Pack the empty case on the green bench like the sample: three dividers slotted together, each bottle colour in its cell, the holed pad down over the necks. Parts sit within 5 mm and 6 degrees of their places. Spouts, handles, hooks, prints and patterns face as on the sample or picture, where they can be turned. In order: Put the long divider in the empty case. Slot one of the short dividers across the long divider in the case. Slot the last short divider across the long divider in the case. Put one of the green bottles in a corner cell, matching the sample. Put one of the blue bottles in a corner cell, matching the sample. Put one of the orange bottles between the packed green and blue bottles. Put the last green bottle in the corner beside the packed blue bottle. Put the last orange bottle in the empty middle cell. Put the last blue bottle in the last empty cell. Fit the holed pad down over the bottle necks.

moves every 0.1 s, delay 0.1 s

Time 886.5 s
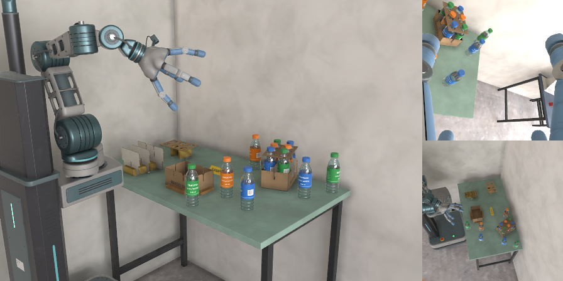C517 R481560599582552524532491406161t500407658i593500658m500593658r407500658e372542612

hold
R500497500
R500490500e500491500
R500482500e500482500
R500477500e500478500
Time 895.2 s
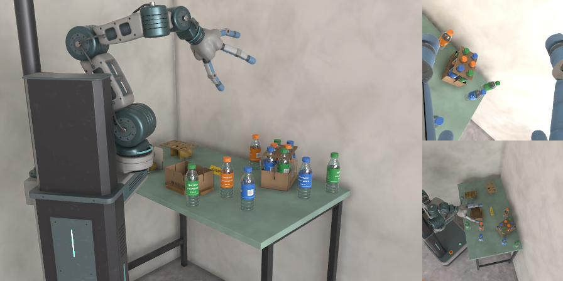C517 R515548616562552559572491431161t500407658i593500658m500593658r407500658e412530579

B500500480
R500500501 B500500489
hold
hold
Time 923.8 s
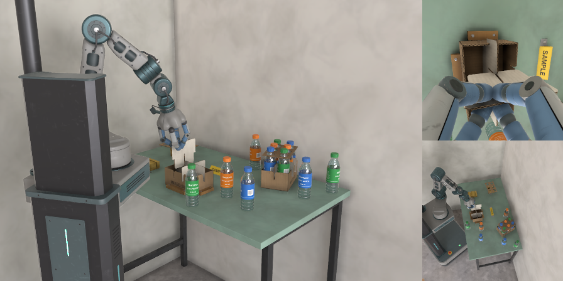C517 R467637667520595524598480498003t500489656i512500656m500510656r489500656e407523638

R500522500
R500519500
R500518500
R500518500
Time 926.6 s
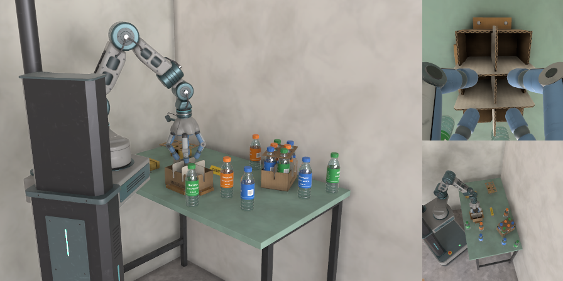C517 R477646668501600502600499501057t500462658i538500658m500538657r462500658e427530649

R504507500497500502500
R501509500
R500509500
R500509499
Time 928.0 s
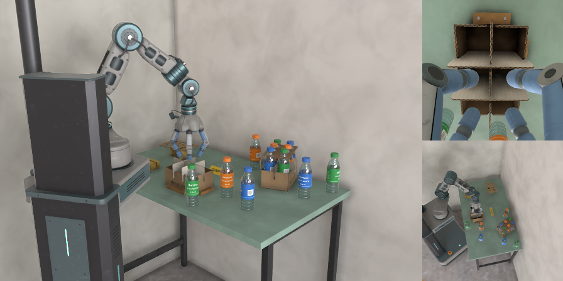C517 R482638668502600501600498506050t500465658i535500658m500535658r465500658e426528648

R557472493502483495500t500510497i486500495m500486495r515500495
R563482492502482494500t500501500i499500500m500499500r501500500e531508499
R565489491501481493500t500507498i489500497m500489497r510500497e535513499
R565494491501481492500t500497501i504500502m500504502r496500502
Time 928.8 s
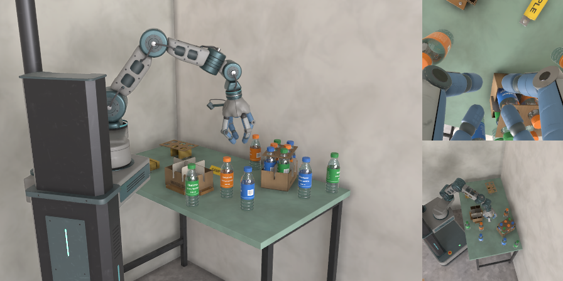C517 R534625661518598509581480555042t500469657i530500657m500530657r470500657e458538646

R566501491499482491500
R566501492499481490500
R566500492499481490500
R566500492499482490500
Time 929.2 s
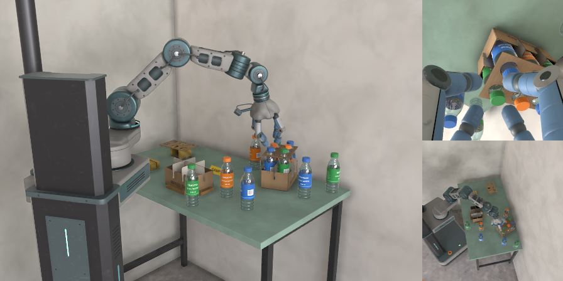C517 R563625657527596513560473575042t500469657i530500657m500530657r470500657e478547643

R566501491498482489500e545531486
R566501492497482489500e547532485
R565501493497483489500e549531482
R564502492497484489500
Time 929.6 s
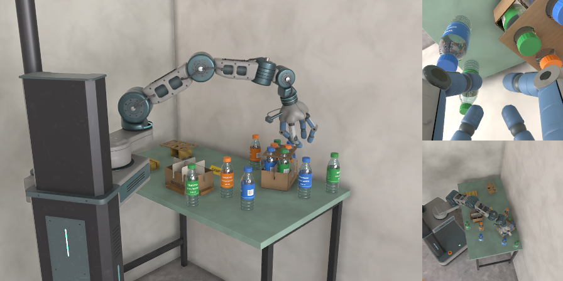C517 R591625653536592517534471589042t500469657i530500657m500530657r470500657e500560636

R559504493497485490500
R543507495498489492500
R526510497499493495500
R511506501
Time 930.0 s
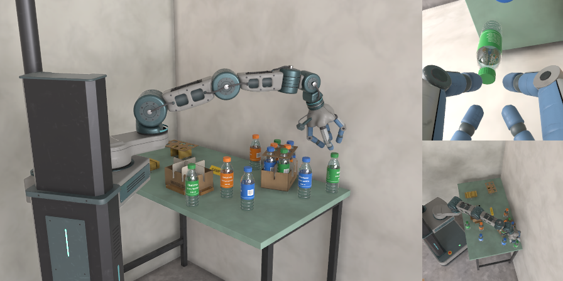C517 R613628649542589520513472595042t500469657i530500657m500530657r470500657e515572627

hold
hold
hold
R500500500500500499500
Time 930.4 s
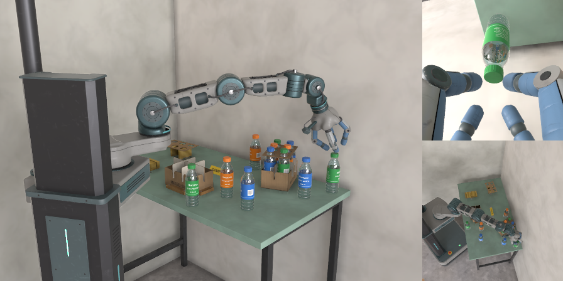C517 R614629650543588521511472595042t500469657i530500657m500530657r470500657e515572627

R500502500
R500511500
R500520500
R501525499
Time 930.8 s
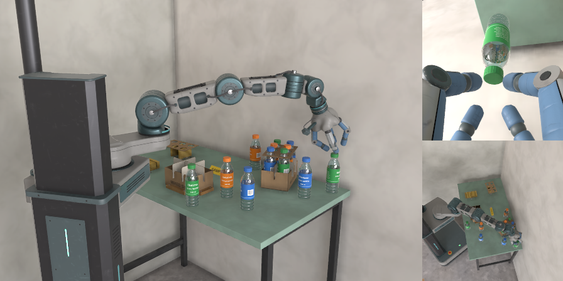C517 R614632650544587521510472595042t500469657i530500657m500530657r470500657e515574628

R500522499
R500513499
R500504500
hold
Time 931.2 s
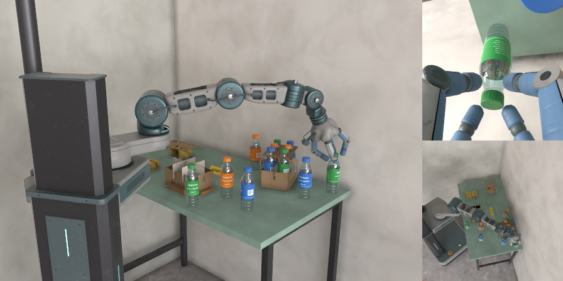C517 R614639650544588521511472595042t500469657i530500657m500530657r470500657e515576628

hold
Rt500504500i496500500m500496500r505500500
hold
Rt500504500i496500500m500496500
Rt500504500i496500500m500496500r505500500
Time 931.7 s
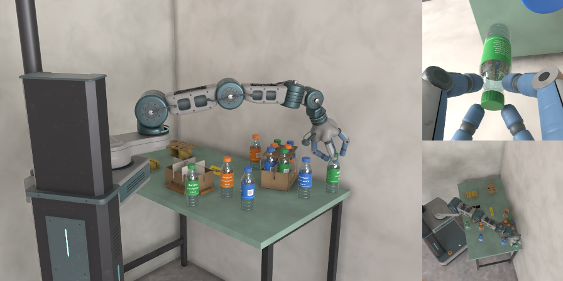C517 R614639649544588521511472595036t500473657i527500657m500527657r473500657e515576628

Rt500504500i496500500m500496500r505500500
Rt500504500i496500500m500496500
Rt500504500i495500500m500496500r501500500
Rt500499500i501500500m500498500
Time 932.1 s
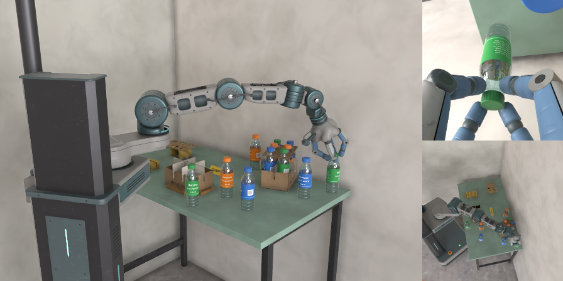C517 R614639649544587521511472595028t500477657i524500658m500523658r476500658e515576628

Rt500504498i492500496m500493497r509500496
Rt500509495i484500492m500485492r518500491
Rt500514493i478500489m500480489r522500488
Rr521500489
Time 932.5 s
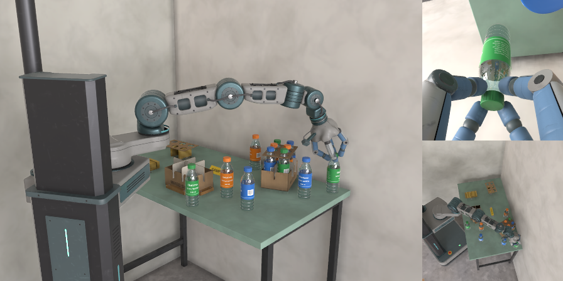C517 R614639649544588521511472595024t500478656i523500657m500521656r479500657e515576628

Rt500512495r520500490
Rm500482491
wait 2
R498487501
R494472501500501500500
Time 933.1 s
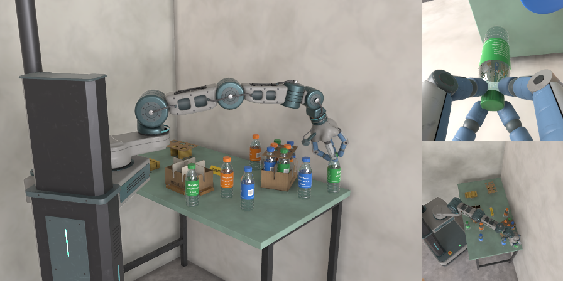C517 R614639649543588520511472595024t500478656i522500657m500521656r479500656e515575628

R483457502500503500500e484474509
R471449503500505501500e473467514
R463445505500506502500
R460445505500507502500
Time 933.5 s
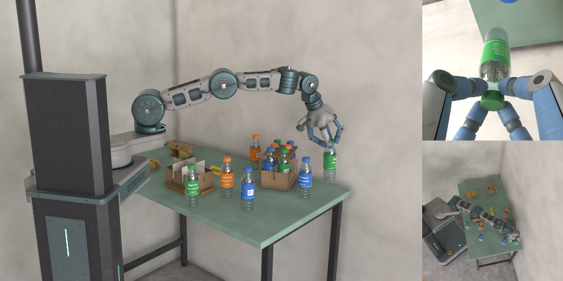C517 R606620651544588519516472595024t500478656i522500657m500521656r479500656e504562633

R458447504500508502500
R455449505499508502500
R450453506499509503500
R446460507499511503500
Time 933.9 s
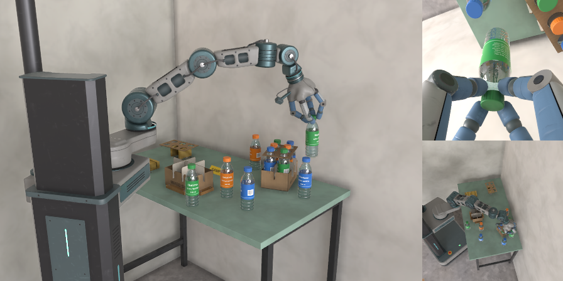C517 R587598653544589513527473592024t500479656i522500657m500521656r479500656e485546639

R441470508499513503500
R437481509499515502500
R435495509499516502500
R434507508499517502500
